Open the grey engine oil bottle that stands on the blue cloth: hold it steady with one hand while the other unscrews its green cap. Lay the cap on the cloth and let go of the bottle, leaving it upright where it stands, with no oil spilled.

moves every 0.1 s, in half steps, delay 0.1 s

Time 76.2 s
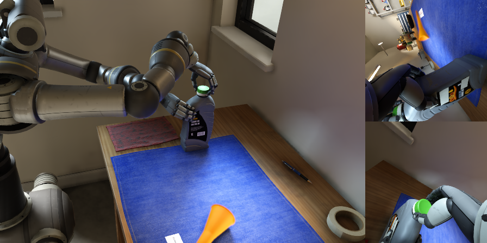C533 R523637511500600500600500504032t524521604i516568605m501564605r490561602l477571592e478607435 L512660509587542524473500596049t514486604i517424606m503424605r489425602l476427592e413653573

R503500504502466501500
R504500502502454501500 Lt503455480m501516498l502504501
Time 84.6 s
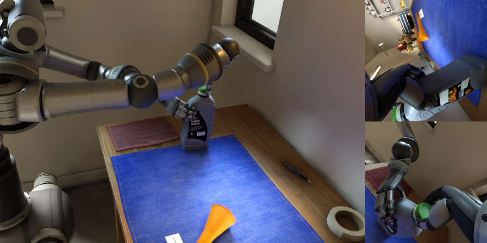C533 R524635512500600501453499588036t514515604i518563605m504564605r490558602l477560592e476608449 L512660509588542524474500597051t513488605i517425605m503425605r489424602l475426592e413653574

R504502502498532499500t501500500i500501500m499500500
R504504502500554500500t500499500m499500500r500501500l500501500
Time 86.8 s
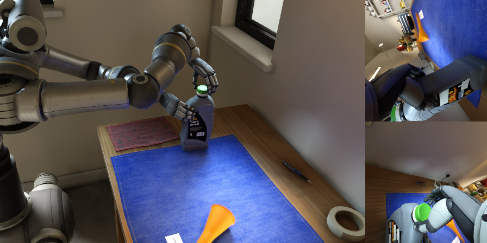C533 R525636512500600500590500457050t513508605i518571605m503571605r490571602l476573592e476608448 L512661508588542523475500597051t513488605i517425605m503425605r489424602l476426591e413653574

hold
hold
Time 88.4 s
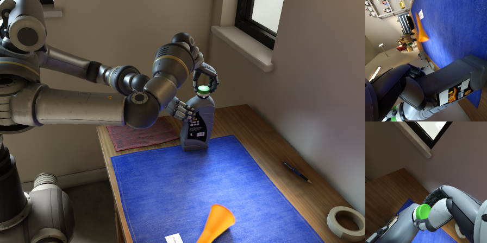C533 R525636512500600500588501548035t516513604i518559605m503561605r490556602l477557592e478612429 L512661508588542523475500597051t512488605i517424605m503424605r489424602l476425591e413653574

R504500497500398500500m501493499
R505500498502398501500t496519497
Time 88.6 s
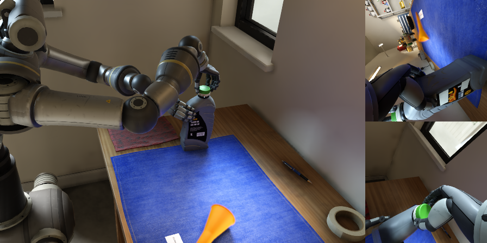C533 R524636512500600499564500577034t516513604i518559605m503561605r490556602l477557592e477613426 L512661508588542523475500597051t512488605i517424605m503424605r489424602l476425591e413653574

R506500501500398500500t495519496
R504502500500398500500
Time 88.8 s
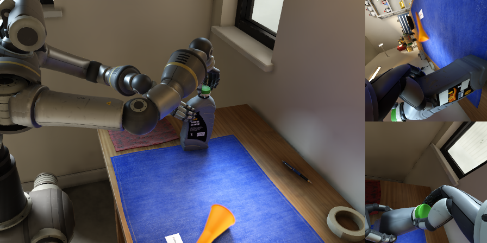C533 R524636512500600500532500595034t518513605i517559605m503560605r490554602l477556592e477614428 L512661508588542523475500597051t512488604i517424605m503424605r489424602l476425591e413653574

R504502500500406500500
R504502500499420502500t493519496
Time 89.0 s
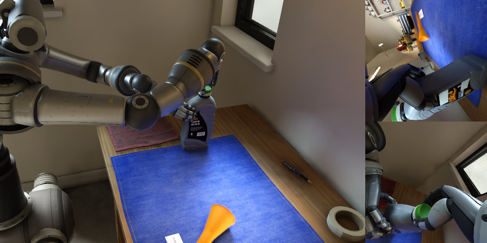C533 R525636512501600500495500600034t518513605i517559605m503560606r490554602l477556592e478614435 L513660508588542523474500597051t512488604i517424605m503424605r489424602l476426591e413653574

R504502500499440502500
R502502501500468500500
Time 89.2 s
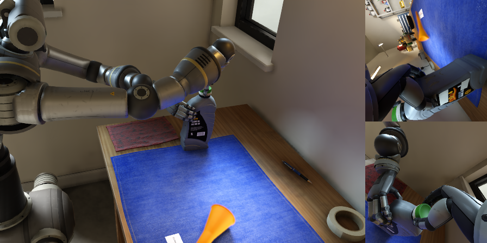C533 R525636512500600500466500594034t518513605i518559605m503560606r490554602l477556592e477611444 L513660509588542523474500597051t512488605i517424605m503424605r489424602l476426591e413653574

R503502499
R505502498498498499500t492519496
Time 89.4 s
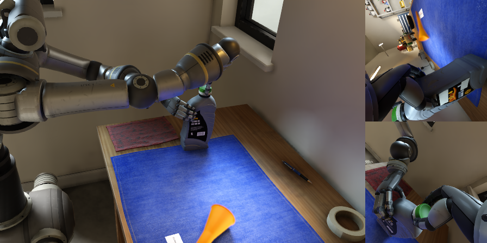C533 R525635512500600501454499589034t518513605i518559606m503561606r490554602l477556592e476609450 L513660509588542523474500597051t512488605i517424605m503424605r489424602l476426591e413653574

hold
R504502502
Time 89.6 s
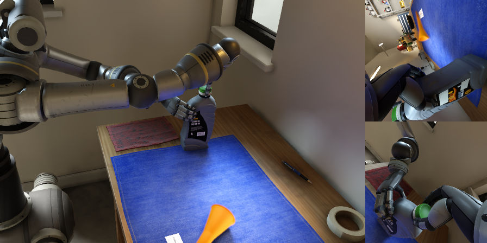C533 R525635512500600501453499588034t517513605i518559606m503561606r490555602l477556592e476608451 L513660509588542523474500597051t512488605i517424605m503424605r489424602l476426591e413653574

R500502500500500500500t491518496i500489497r500497499
hold
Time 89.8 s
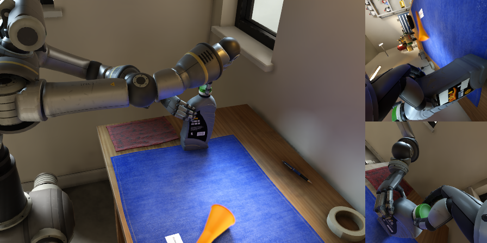C533 R525635512500600500453500588034t517514605i518559606m503561606r490555602l477556592e476608451 L513660509588542523474500597051t512488605i517424605m502424605r489424602l476426591e413653574

Lt505481497m501506500r501503500l499502500
R504500502
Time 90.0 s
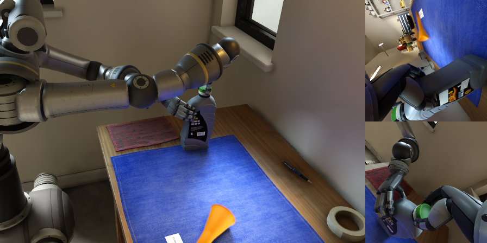C533 R524635512500600501453499588034t515513605i518559605m503561606r489554602l477556592e476609450 L513660509588542523474500597051t512488605i517424605m502424605r489424602l476426591e413653574

Rt495513497i499493498m500495498r500498499
R504502500500506500500t498504500i500498500m500498500r500499500
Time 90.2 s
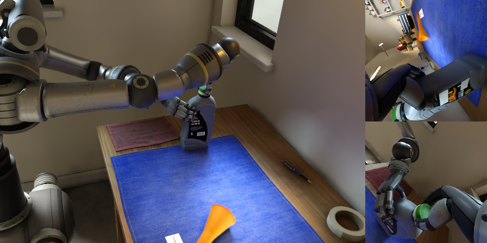C533 R524635512500600501453500588034t515513605i519559605m504561606r489554602l477556592e476609450 L513660509588542523474500597051t512488605i517424605m503424605r489424602l475426591e413653574

R505502503500514500500t500499500i500501500m500501500r500501500
R506502501498534499500l500501500
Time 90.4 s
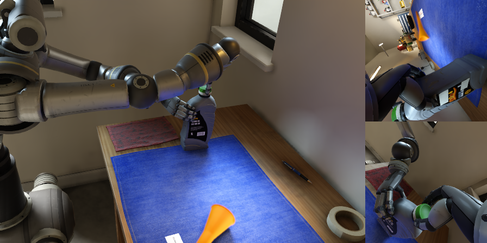C533 R524635512500600501454499589035t516512605i519559605m503561606r489554602l477556592e476609450 L513660509588542523474500597051t512488605i517425605m503424605r489424602l475426591e413653574

R504502500498556499500t499500500i499500500m500501500r500502500l500502500
R503502499500582500500t498500500i499499500m500501500r500502500
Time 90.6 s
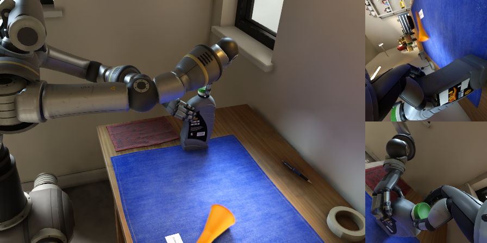C533 R525636512501600500463500593039t517511605i519562606m504562606r489555602l477556592e477611446 L512661508588542523475500597051t512488605i517425605m503424605r489424602l475426591e413653574

R500502500502598501500t499498500i499501500m500504500r500504500l500504500
R499502502502604501500t498495500i500508500m500508500r500509500l500509500e500504428 Ll501501501
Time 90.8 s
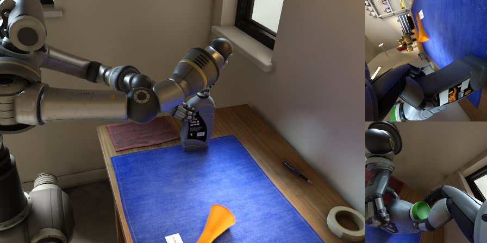C533 R525636512501600499491501600040t516510605i519562606m503562606r489556602l477557592e478614437 L512661508588542523475500597051t513488605i517425605m503424605r490424602l475426591e413653574

R499500502502602501500t499495499i499511499m500508499r500512500l500513500
R499500502502602501500t498497499i499507499r500511500l500512500
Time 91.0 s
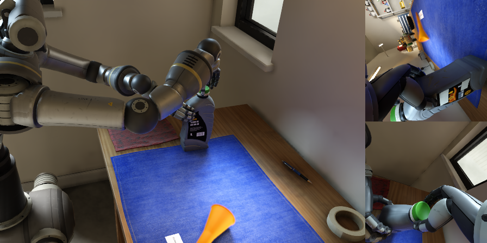C533 R525636512501600499528500596045t514508605i518564606m503566606r489560602l477561592e478615429 L512661508588542523475500597051t513488605i517425605m503424605r490424602l475426591e413653574

R499500502502602501500t499500500m500502500
R502502501502604501500t499503500i500499500
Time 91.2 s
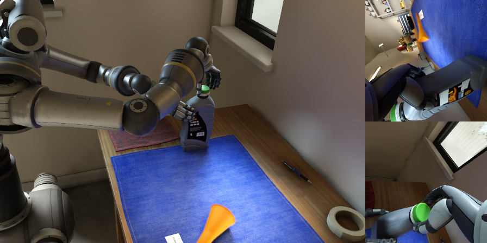C533 R525636512500600500561500579053t513505604i518571605m503571605r489568602l477570592e477614426 L512661508588542523475500597051t513488605i518425605m503424605r490424602l476425592e413653574

R502500501500606500500
R501500503500606500500t500502500e500478563
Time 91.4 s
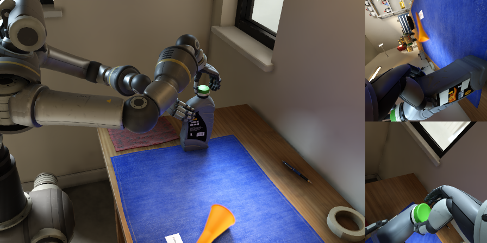C533 R525636512500600500586500551053t513506604i517571605m503571605r489571602l477573592e478613428 L512661508588542523475500597051t513488605i518425605m503424605r490424602l476425592e413653574

R501500503500606500500
R500500500501598498500
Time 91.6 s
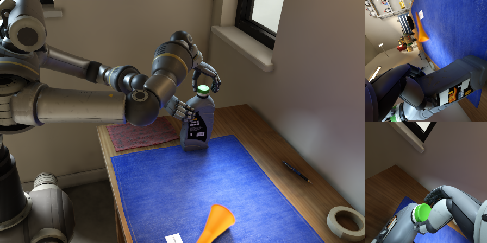C533 R525636512500600500599500515051t513507604i518570605m503571606r489571602l477573592e478611434 L512661508588542523475500597051t513488605i518425605m503424605r490424602l476425592e413653574

R500502500500584500500
R500500500500552500500
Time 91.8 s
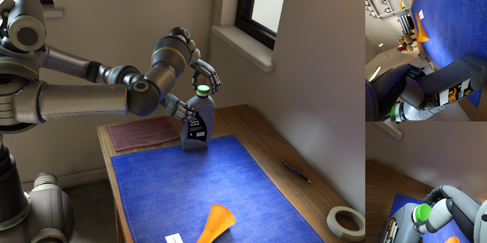C533 R525636512500600500598500479051t513508604i518570605m503571606r489571602l477573592e477609443 L512661508588542523475500597051t513488605i518425605m503424605r490424602l476426592e413653574

R500500500500520500500
hold
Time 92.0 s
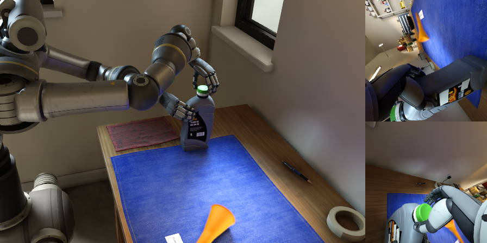C533 R525636512500600500591500458051t513508604i518570605m503571606r489571602l477573592e476609449 L512661508588542523475500597051t513488605i518425605m503424605r490424602l476425592e413653574

hold
R502502501t500502500i500498500m500498499r500499500
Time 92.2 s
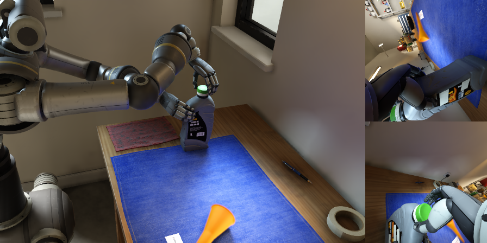C533 R525636512500600500590500456051t513508604i518570605m503571606r489571602l477573592e476609449 L512661508588542523475500597051t513488605i518425605m503424605r490424602l476425592e413653574

R504502500500498500500t500505500i500495500m500495499r500495500l500496500
Rt500505500i500495500m500495500
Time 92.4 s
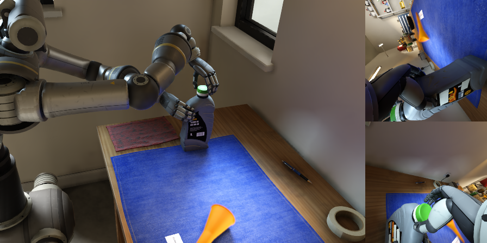C533 R525636512500600500590500456050t513508604i518570605m503571605r489571602l477573592e476609449 L512661508588542523475500597051t513488605i518425605m503424605r490424602l476425592e413653574

R502500501500498500500t500505500i500495500m500496500r500495500
Rt500499500i500495500m500495500r500495500l500497500
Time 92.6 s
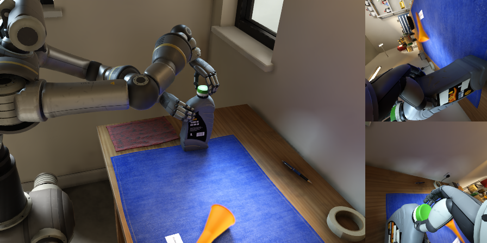C533 R525636512500600500590500457044t513511604i518566605m503567605r489567602l477569592e476609449 L512661508588542523475500597051t513488605i518425605m503424605r490424602l476425592e413653574

R500500500500494500500t500499500i500495500m500495500r500495500l500497500
R501500498500472500500i500495500m500495500r500495500l500497500e505496471
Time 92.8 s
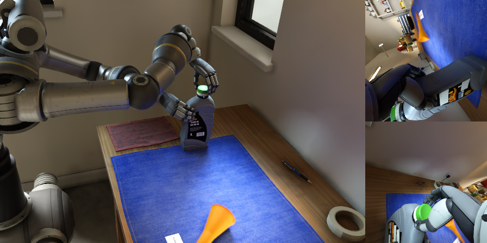C533 R525636512500600500591500458041t513511604i518564605m503565605r489564602l477568592e476609449 L512661508588542523475500597051t513488605i518425605m503424605r490424602l476425592e413653574

R503502499500446500500i500496500m500495500r500495500l500497500
R501502498499420502500i500496500m500501500r500495500l500497500
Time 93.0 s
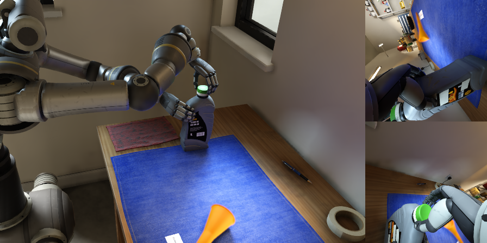C533 R525636512500600500594500465039t513510604i518560605m503562605r489561602l477566592e477609446 L512661508588542523475500597051t513488605i518425605m503424605r490424602l476425592e413653574

R500502500499402502500i500495500r500495500l500497500
R500500500500392500500t498505500i500499500m500499500l500496500e501512425
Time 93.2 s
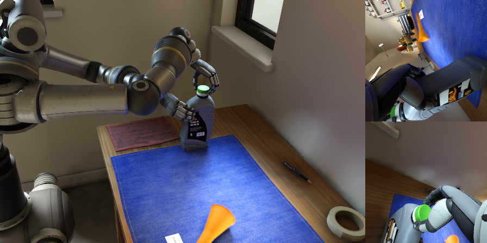C533 R525636512500600500600500492038t514509604i518559605m503561605r489558602l477564592e478610439 L512661508588542523475500597051t513488605i518424605m503424605r490424602l476425592e413653574

R501500498500392500500t498512499i500497499m500496499l500493500
R501500498500394500500t499520497i500494498m500494499
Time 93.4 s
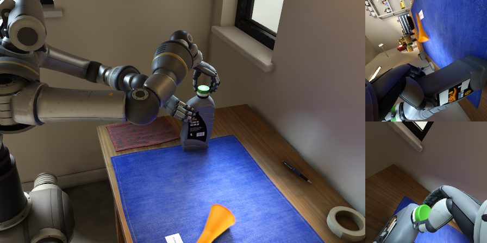C533 R525636512500600500595500531038t515509605i518557605m503562605r489555602l477562592e478611432 L512661508588542523475500597051t513488605i518424605m503424605r490424602l476425591e413653574

R503502499501396503500t498520497i500492498m500495499
R505500498501398503500t497520497i499490498m500494499r500499500l500498500
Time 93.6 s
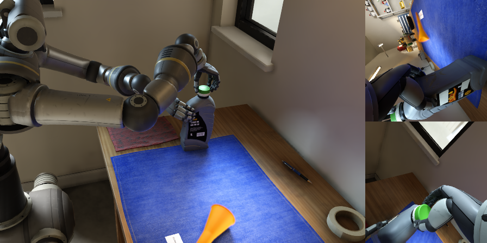C533 R525635512500600499576500565036t516511605i518558605m503560605r489555602l477558592e477613427 L512661508588542523475500597051t512488605i518424605m503424605r490424602l476425591e413653574

R505500498500400500500r500498500l500498500 Lt505481496i500509500r499503500l501501500
R505502498500398500500t495519496
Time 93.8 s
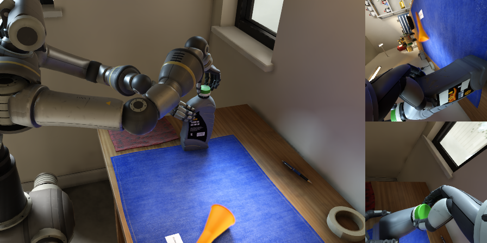C533 R525635512500600500547500588035t517512605i518558605m503560605r489554602l477556592e477614427 L512661508588542523475500597051t512488605i518424605m503424605r490424602l476425591e413653574

R505502498500396500500i500490497
R504502500502408501500
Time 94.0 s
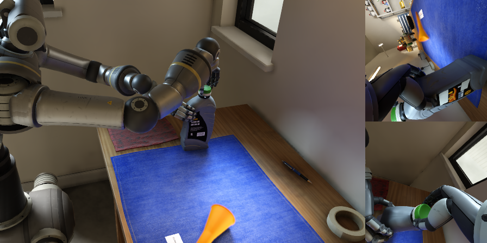C533 R525635512500600500512500599035t517512605i518558606m503560605r489553602l477555592e477615432 L512660508588542523474500597051t512488605i517424605m503424605r489423602l476425591e413653574

R504502500499426502500
R504502500497438501500t493518496m501493498
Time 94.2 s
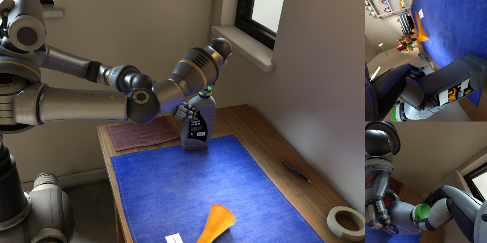C533 R525635512500600501478500597034t517512605i518558605m503560606r489553602l477555592e477613440 L513660509588542523474500597051t512488604i517424605m503424606r489423602l476425591e413653574

R504498500500460500500
R503492499500484500500
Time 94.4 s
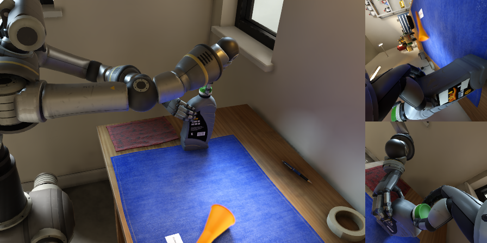C533 R525635512500600500456500590035t517513604i519559605m504561606r489553602l477555592e476608450 L513660509588542524474500597051t512488604i517424605m503424606r489423602l476425591e413653574

R504484497r500497499
R502478501
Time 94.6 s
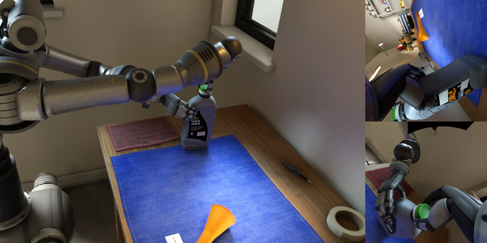C533 R525634512500600501449499586035t516513604i519559605m504561606r489554603l477555592e475606454 L513660509588542523474500597051t512488604i517424605m503424606r489423602l476425591e413653574

R501472503 Lt507481497l500502501
R502468501
